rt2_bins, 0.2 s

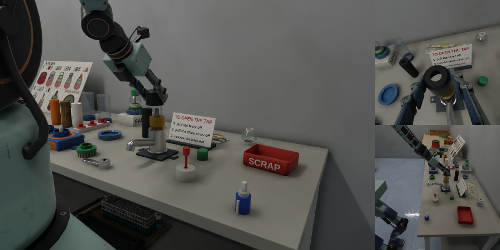R 545 361 189, 72 19 -66, 26 -96 1, 52. Camera 11 -234 299, 73 63 -25, 66 -76 1

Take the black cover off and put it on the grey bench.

0 123 154 123 128 128 139 178
